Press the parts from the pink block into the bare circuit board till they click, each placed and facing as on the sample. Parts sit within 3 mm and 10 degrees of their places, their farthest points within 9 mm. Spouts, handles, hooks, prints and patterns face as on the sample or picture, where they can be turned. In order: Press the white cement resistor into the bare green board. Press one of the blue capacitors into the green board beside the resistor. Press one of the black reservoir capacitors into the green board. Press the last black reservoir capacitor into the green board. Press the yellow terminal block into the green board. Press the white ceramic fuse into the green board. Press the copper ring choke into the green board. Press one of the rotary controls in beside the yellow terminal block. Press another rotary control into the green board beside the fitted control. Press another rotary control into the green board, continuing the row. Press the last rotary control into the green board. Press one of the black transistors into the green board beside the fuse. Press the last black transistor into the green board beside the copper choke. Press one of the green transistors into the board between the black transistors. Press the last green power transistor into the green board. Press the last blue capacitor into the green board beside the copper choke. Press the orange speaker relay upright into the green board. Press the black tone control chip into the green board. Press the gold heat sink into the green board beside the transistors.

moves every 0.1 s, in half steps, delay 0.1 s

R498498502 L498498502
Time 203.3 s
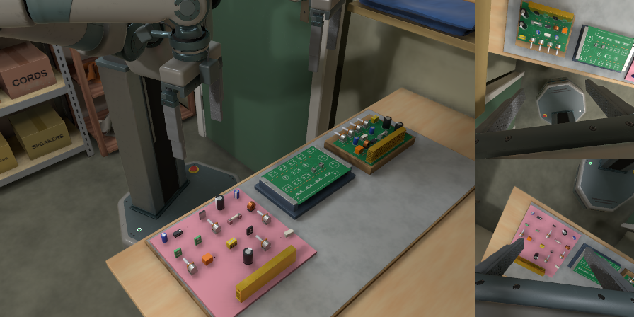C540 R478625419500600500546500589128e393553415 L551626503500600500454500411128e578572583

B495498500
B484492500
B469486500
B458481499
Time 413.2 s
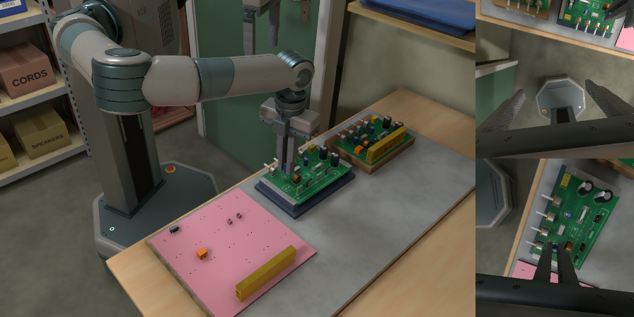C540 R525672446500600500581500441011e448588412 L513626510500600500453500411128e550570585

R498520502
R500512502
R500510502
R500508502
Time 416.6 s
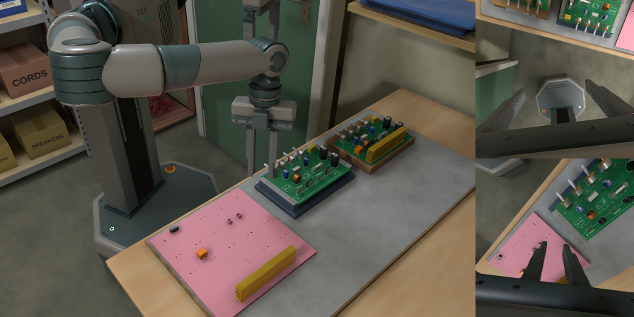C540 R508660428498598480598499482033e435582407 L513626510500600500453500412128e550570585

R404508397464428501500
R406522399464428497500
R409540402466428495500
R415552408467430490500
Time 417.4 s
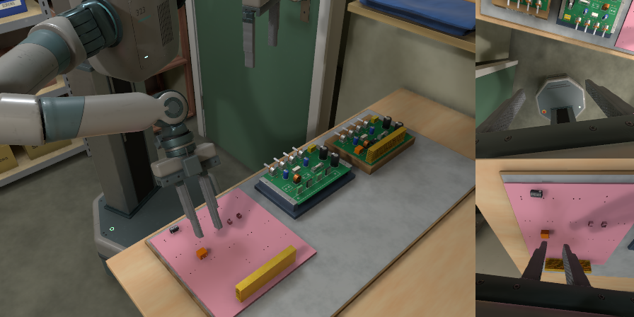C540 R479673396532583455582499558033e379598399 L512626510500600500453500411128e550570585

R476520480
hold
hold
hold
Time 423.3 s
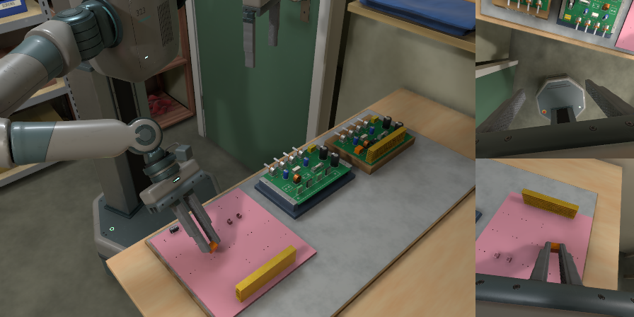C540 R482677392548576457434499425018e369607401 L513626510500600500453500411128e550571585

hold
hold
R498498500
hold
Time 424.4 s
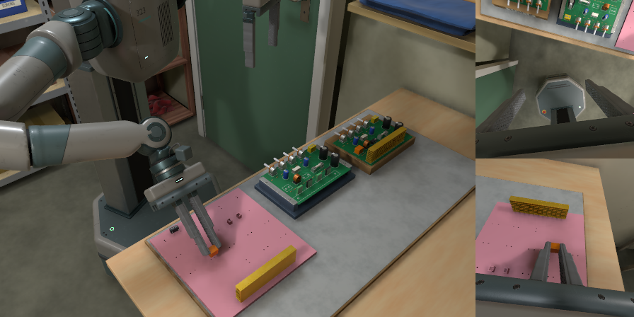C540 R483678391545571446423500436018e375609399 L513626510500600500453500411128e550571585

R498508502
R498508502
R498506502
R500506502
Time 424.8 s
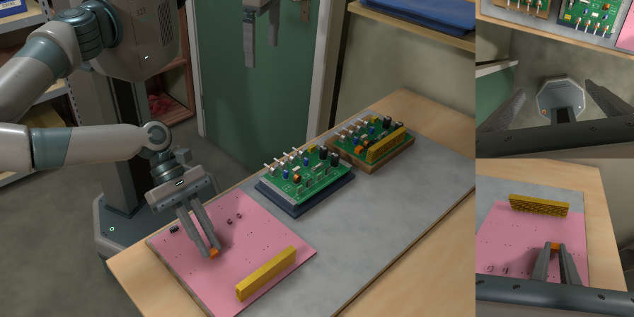C540 R483680391546570445423500436018e375610399 L513626510500600500453500411128e550571585

R500506502
hold
R498502502
hold
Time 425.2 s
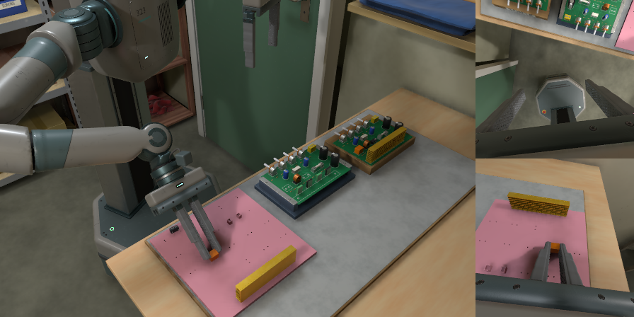C540 R483681391546570445423500436018e375610399 L513626510500600500453500411128e550571585

R498500502
hold
hold
hold
R500496502500500500510
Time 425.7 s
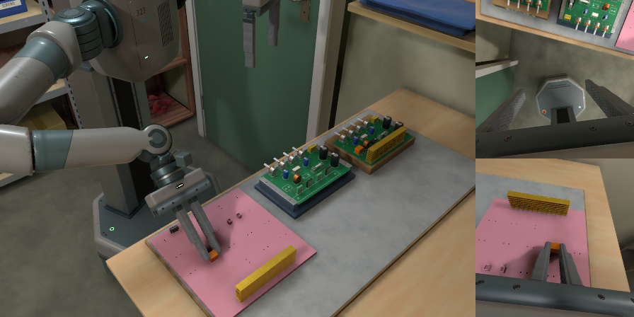C540 R483682391546570445423500436018e375610399 L513626510500600500453500411128e550571585

R500496504500500500508
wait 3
R498496502
R498492502
R498484502
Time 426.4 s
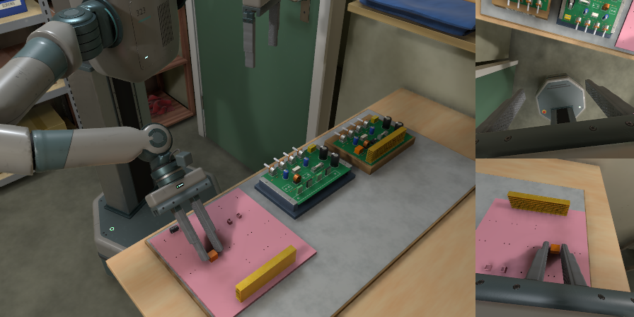C540 R483682391546570445423500436026e376610399 L513626510500600500453500411128e550571585

R500476502
R500466502
R500460502
R500458502
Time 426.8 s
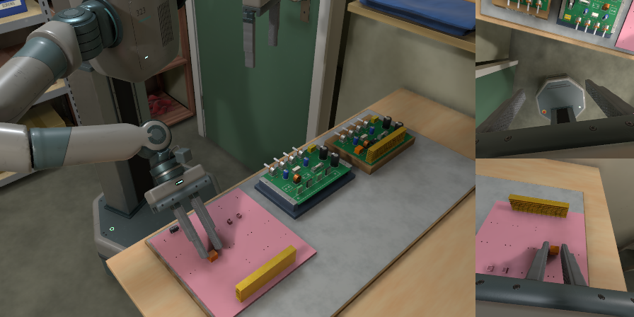C540 R483678391546570445423500436026e375609399 L513626510500600500453500411128e550571585

R498460502
R498468502
R498476502
R500484502
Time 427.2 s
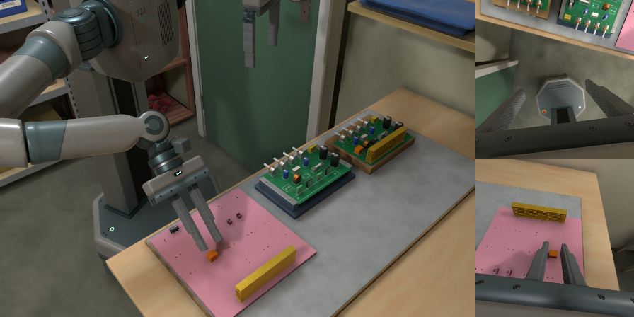C540 R483672391546570445423500436026e373608399 L513626510500600500453500411128e550571585

hold
hold
hold
R500500504502490504500
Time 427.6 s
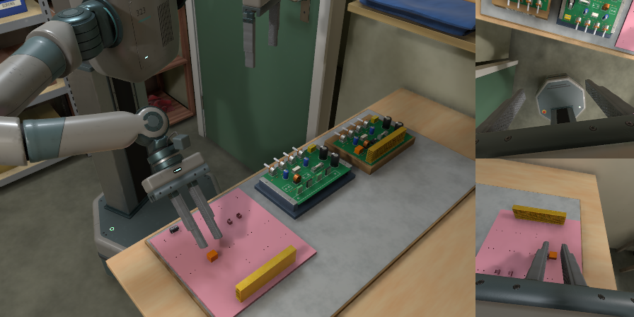C540 R483671391546570445423500436026e373608399 L513626510500600500453500411128e550571585

R502502506507476508500
R505502508513458515500
R505502508518444523503
R505502508520432529500
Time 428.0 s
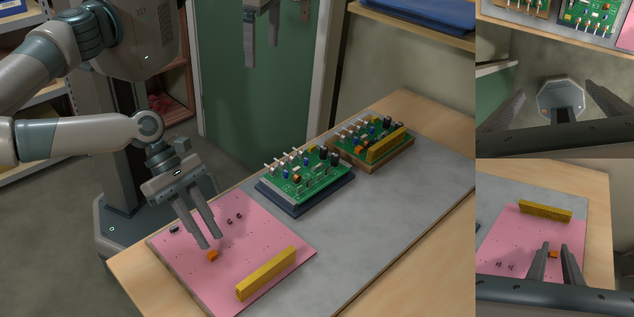C540 R483672391549577459437499422029e368607401 L513626510500600500453500412128e550571585

R505500510520426531500
R505500510516422533500
R503498510513418537500e549478488 Le500500498
R501500510509412541500
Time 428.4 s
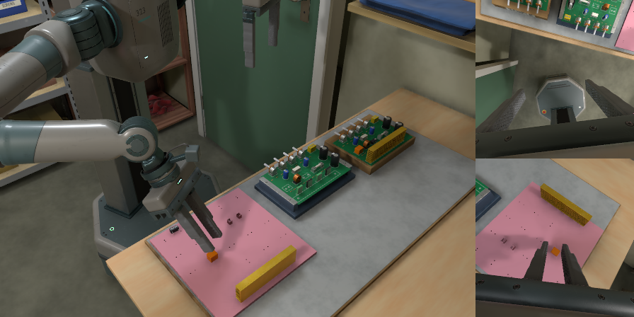C540 R484673392544589487475499403029e369605400 L513626510500600500453500411128e550571585

R499498508503406546500
R494500504496400550500
R492502501490400549500
R494510496485408545500e612480492
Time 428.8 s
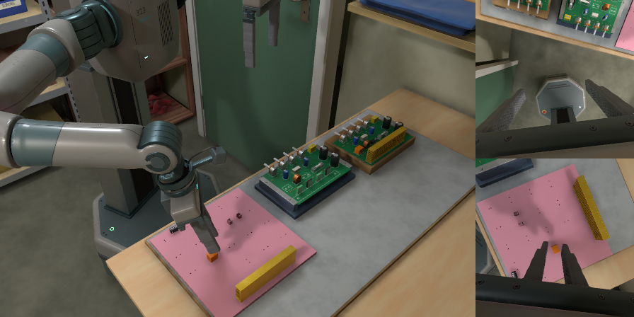C540 R483674392524597504521498402029e380602398 L513626510500600500453500411128e550570586

R494516494485424535500e594480497
R496520494486442527500e568490499
R496518496489462517500e546496501
hold
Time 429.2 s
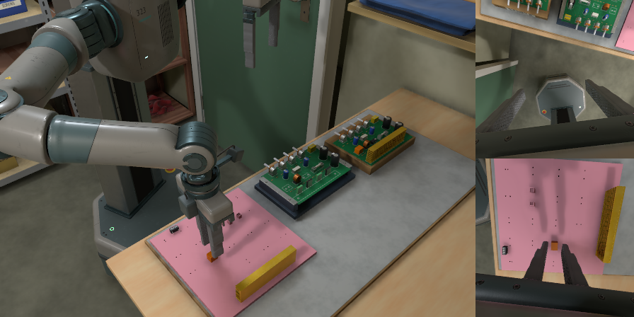C540 R483677391502600501561500421029e397599397 L513626510500600500453500412128e550570585

hold
hold
hold
R498506502500498500500
R496516502
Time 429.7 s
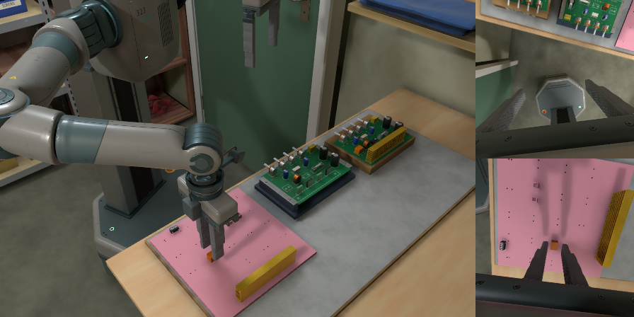C540 R483678391500600500564500423029e398599397 L513626510500600500453500412128e550570585

R496524502
R498524502500498500500
R498518502
R500512502
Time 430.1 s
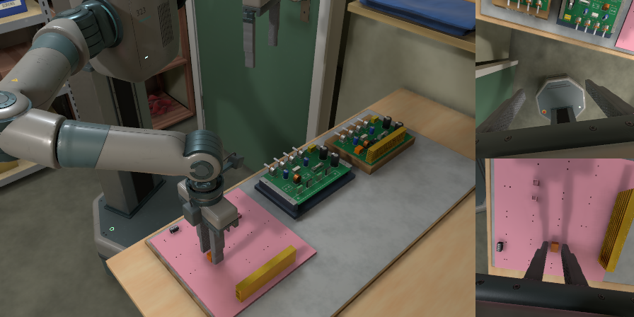C540 R482682391500600500565500424029e398600397 L513626510500600500453500411128e550570585

hold
hold
hold
R498498504498500500471
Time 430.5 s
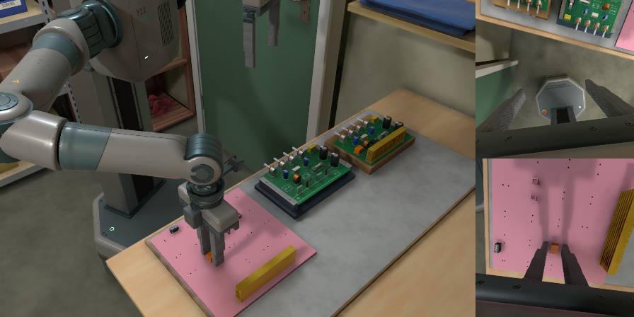C540 R482683391500600500565500424029e398601397 L513626510500600500453500411128e550570585

hold
hold
hold
hold
R498494502
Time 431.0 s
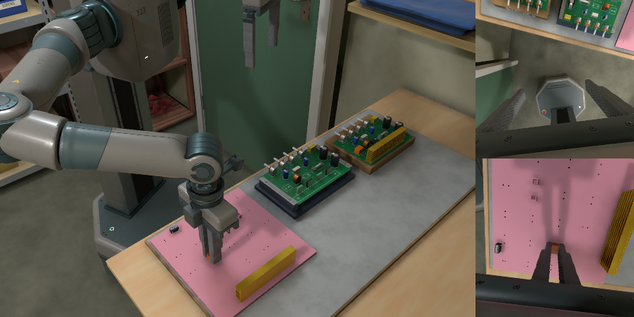C540 R482683391500600499565500424014e398601397 L513626510500600500453500411128e550570585

R500492502
R500488502
R500488502
hold
R498492502
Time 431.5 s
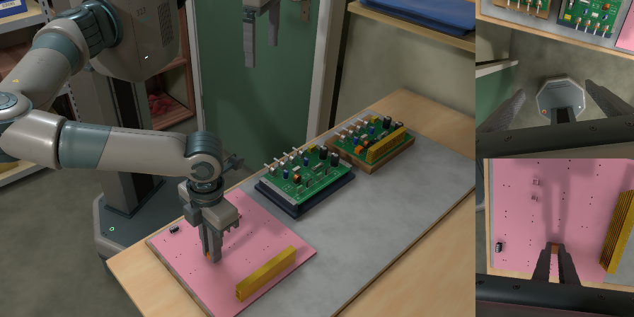C540 R482682391500600500565500424014e398600397 L513626510500600500453500411128e550570585

hold
hold
hold
R509486513
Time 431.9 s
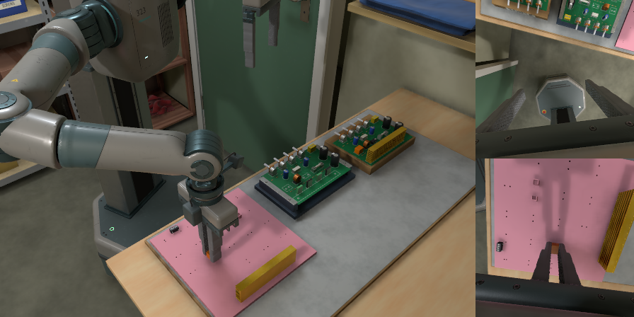C540 R482682391500600500565500424014e398600397 L513626510500600500453500411128e550570585

R522472526
R541452545
R557438564
R576438585
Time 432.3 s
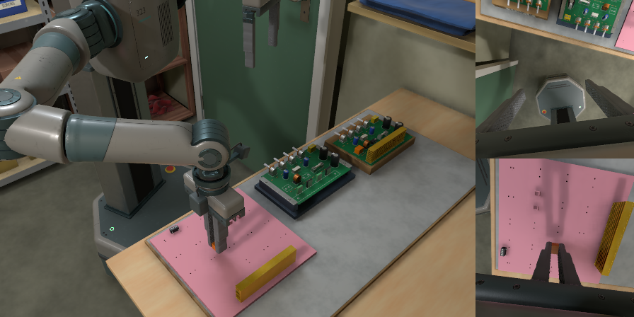C540 R488676396500600499565499424014e403598398 L513626510500600500453500411128e550570586

R590448602e601466517
R603464613500502500500
R607478618
R607490618
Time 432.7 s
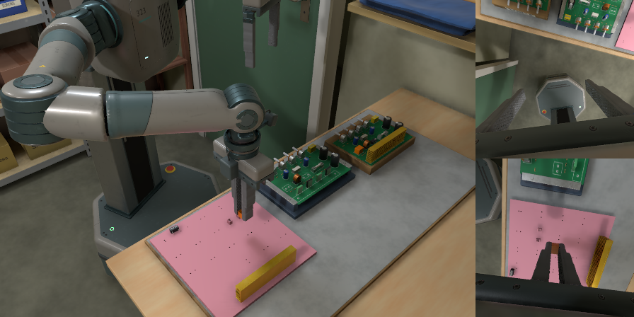C540 R504669413500600499565500424014e420593401 L513626510500600500453500411128e550570585

R603496617
R594498605e613494542
R581498590e597492541
R561498570
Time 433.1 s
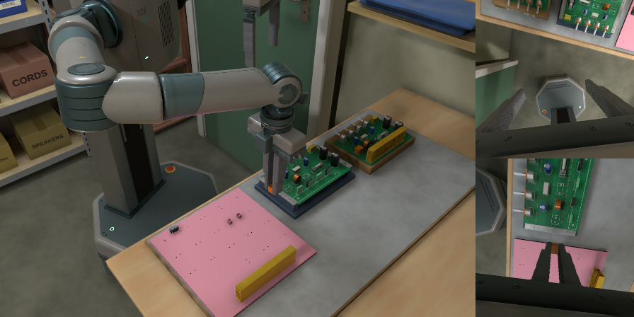C540 R520669431499600499565500424014e439591407 L513626510500600500453500412128e550570585

R544498551
R524498532
hold
hold
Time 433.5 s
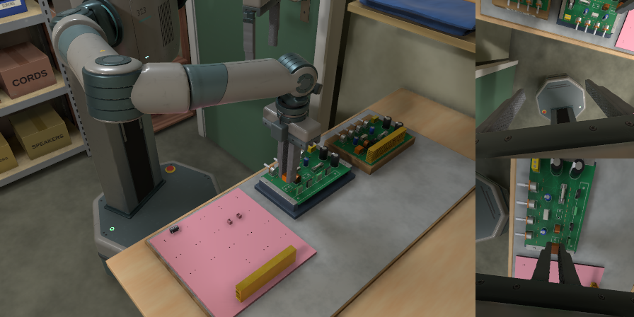C540 R525669437500600499565500424014e445591410 L513626510500600500453500412128e550570585

R500498502
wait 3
R498506502500502500500
R498514502
R498524502
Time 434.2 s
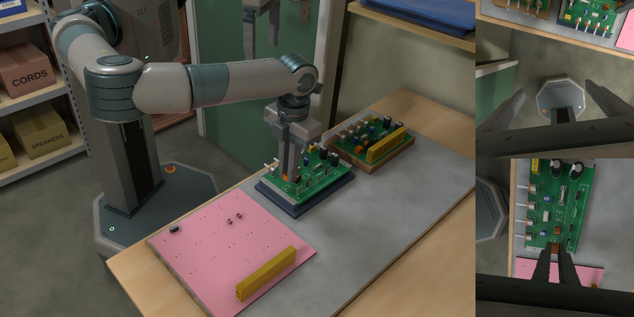C540 R526670437500600500564500423014e446591410 L513626510500600500453500411128e550570585

R500526502500500500500
R500524502
R500518502
R498512502
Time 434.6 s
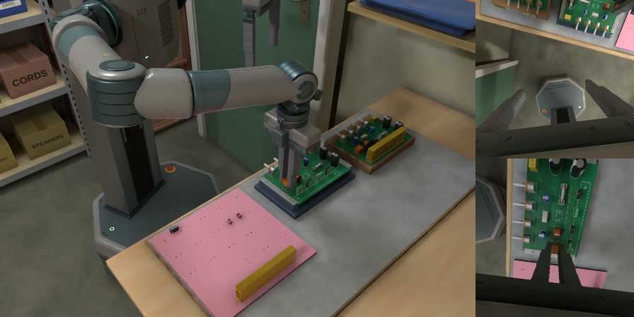C540 R526674437500600500564500423014e446594410 L513626510500600500453500411128e550570585

R498510502
R498508502
R498508502
hold
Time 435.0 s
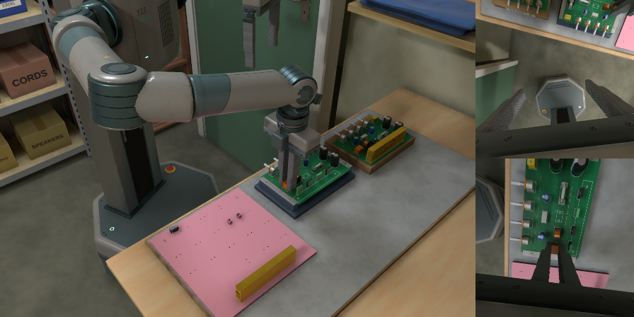C540 R526676437500600500564500423014e446594410 L513626510500600500453500411128e550570585

hold
R498510502
R498514502
R498520502
R498526502
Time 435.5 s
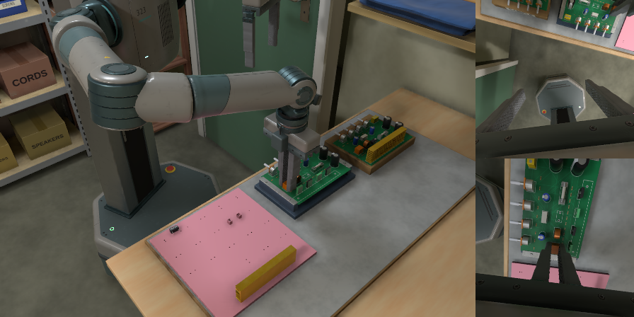C540 R526676437500600499564499423014e446595410 L512626510500600500453500412128e550570585

R498528502
R498528502
R498530502
hold
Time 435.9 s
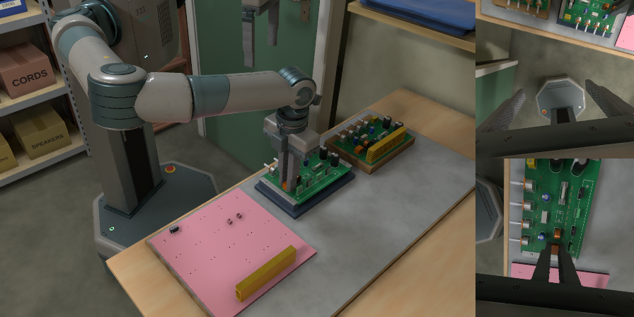C540 R526676437500600500564499423014e446595410 L512626510500600500453500411128e550570585

hold
R498516502
R498506502
R498502502
R498500502500500500510
R498500502500500500508
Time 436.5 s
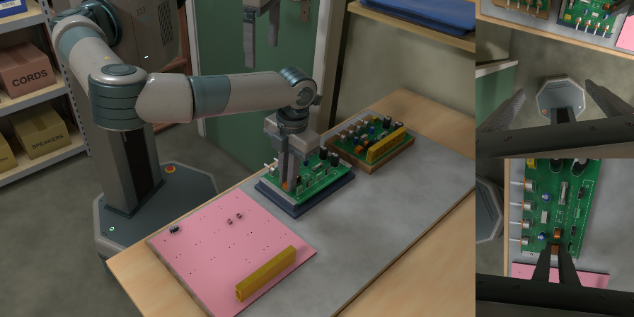C540 R526676437500600500564500423014e446595410 L513626510500600500453500411128e550570585

hold
R498494502
R498492502
R500486502
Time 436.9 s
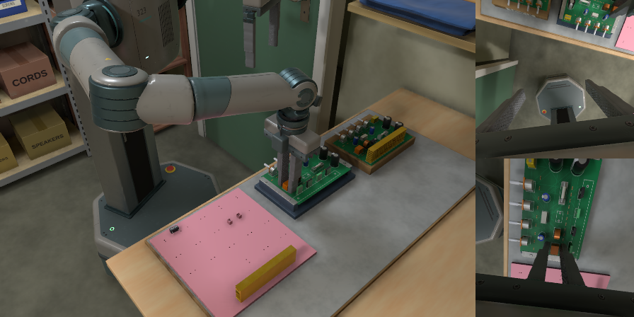C540 R526677437500600500564500423022e446595410 L513626510500600500453500411128e550570585

R498478502
R494466500498496500500
R486460499498492500500
R471466492498482502500
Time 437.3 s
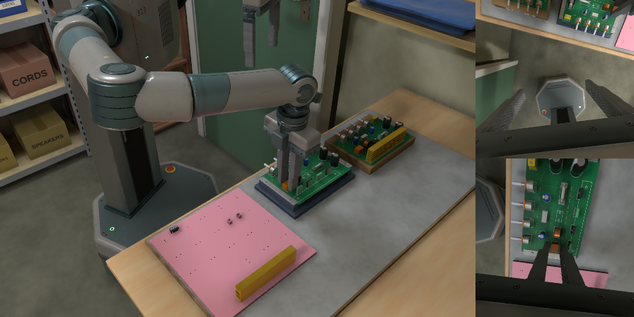C540 R525673437500600500565500424022e445593410 L513626510500600500453500412128e550570585

R453476485496472504500
R428488475496456504500e448488478
R405494469494442504511e426492469
R387496460492430505500
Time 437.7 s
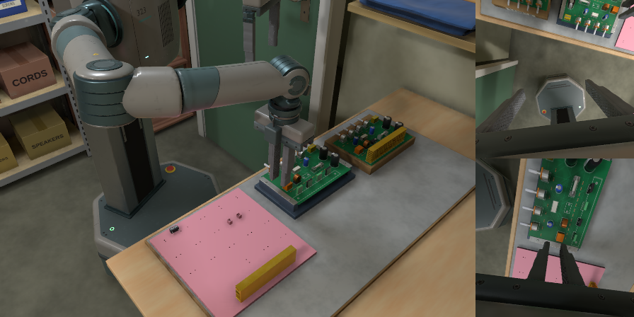C540 R517670434498600498577500437022e437591406 L513626510500600500453500412128e550570585

R376496457490424507500
R370498455488420507500
R368498454488418505500
R370498453488418503500
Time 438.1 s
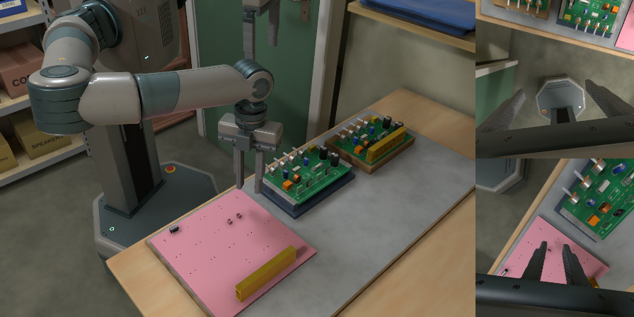C540 R497669426498600491597499475033e417592400 L513626510500600500453500412128e550570585

R370500453488418503500
R372508455488418501500e347522489
R376520457490422501500
R389532464490428499500
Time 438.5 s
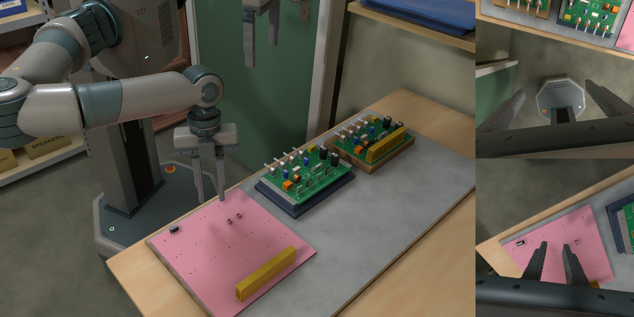C540 R476670418504599485598499521033e391595398 L513626510500600500453500411128e550570585

R403542469492438499500
R426542477494452498500
R447534484496466498500
R469520492498480500500
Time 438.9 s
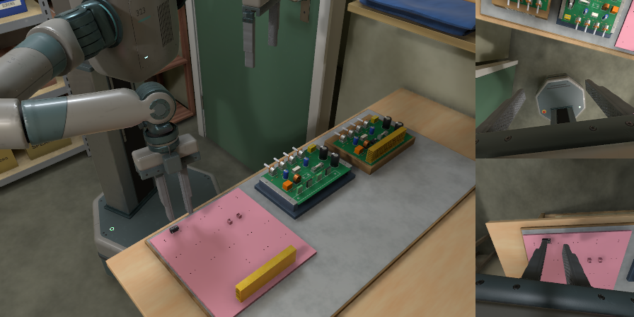C540 R462676413510598483586500550033e375601399 L512626510500600500453500411128e550570586

R484508497498490500500
hold
hold
hold
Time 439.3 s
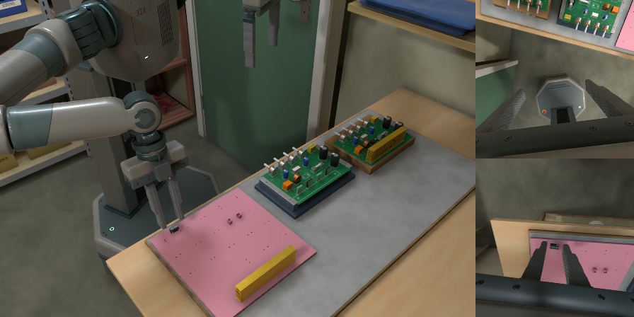C540 R458679412512598483582500558033e369603401 L513626510500600500453500411128e550570586

R500502502
R500508502
R500514502
R500516500
R500514500
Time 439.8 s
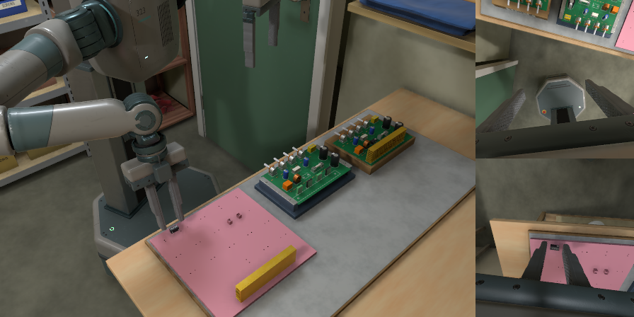C540 R458681412512598483582500558033e369603400 L513626510500600500453500412128e550570585

R500512500
R500510502
hold
R500504504
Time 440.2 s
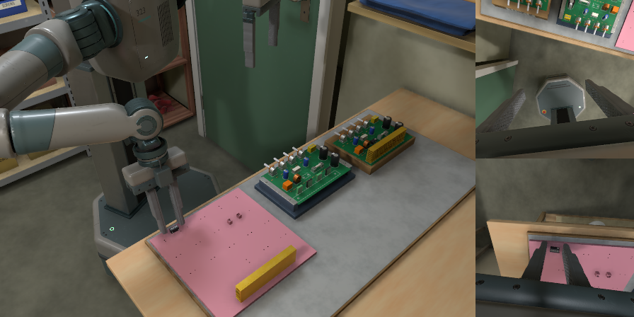C540 R459683412512598483582500558033e370604400 L513626510500600500453500412128e550570585

hold
R498500502
hold
R498498502500502500467
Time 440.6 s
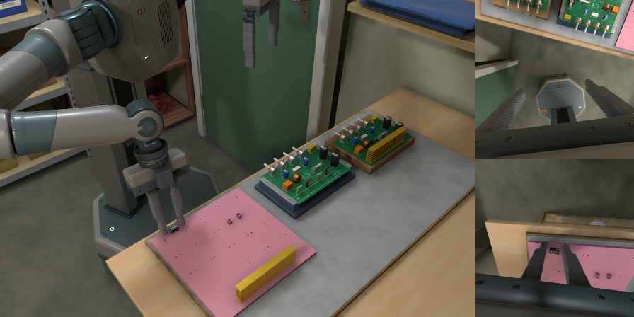C540 R459684412512598483582500558033e370604400 L513626510500600500453500411128e550570585

hold
hold
hold
R500496502
R500492502
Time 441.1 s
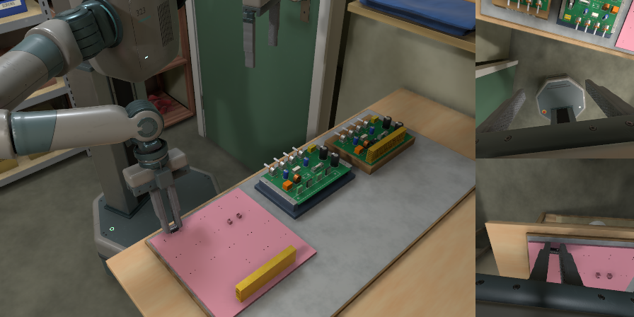C540 R459684412512598483582500557019e370604400 L513626510500600500453500411128e550570585

R500486502
R498478502
R498472502
R498470502
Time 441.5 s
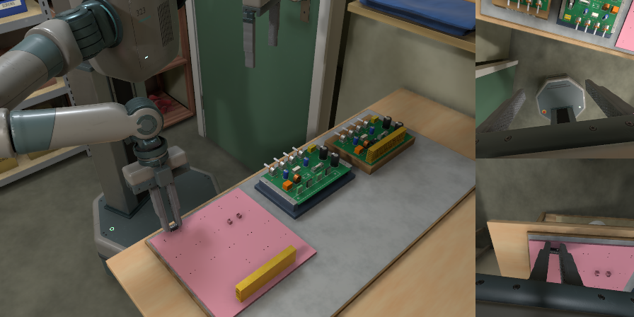C540 R459681412512598483582500557019e369604400 L513626510500600500453500411128e550570585

R500474502
hold
R500490502
hold
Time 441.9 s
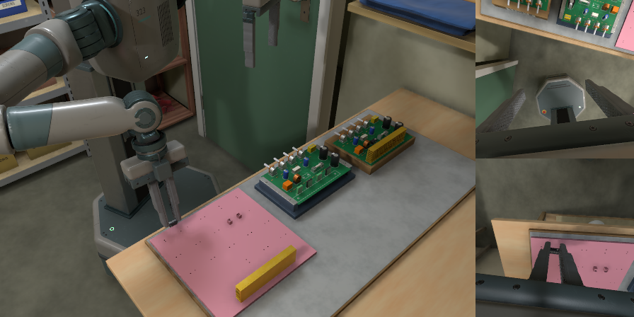C540 R459678412512598483582500557019e369603400 L513626510500600500453500411128e550570585

hold
hold
R504498504502510502500
R512498503506522504500
R524498504513538507500
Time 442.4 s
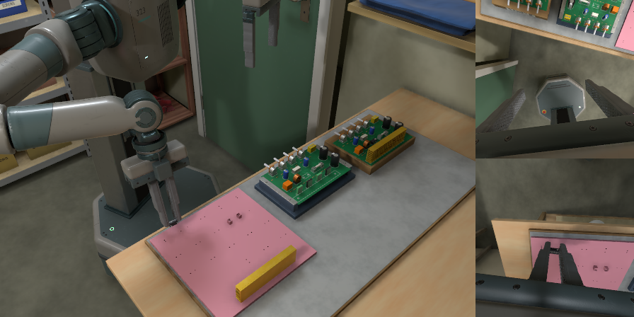C540 R459678412511598483584500555019e370603400 L513626510500600500453500411128e550570585

R534498505519556509500e569480487
R547498507527574510500e583476488
R557498508533590508500
R567496509536600503500
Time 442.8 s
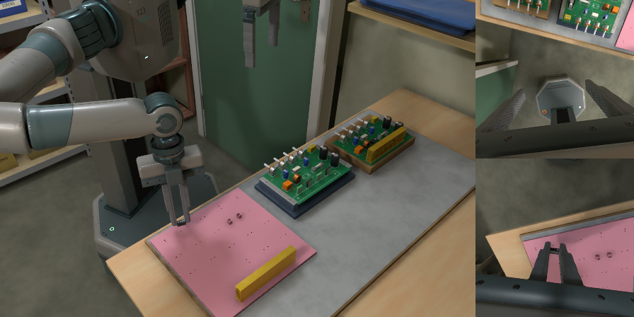C540 R465678412502600493597500525019e379600398 L513626510500600500453500411128e550570585

R573496509538606497500
R579496508539608491500
R583496506539610485500e516506499
R587494504536610477500
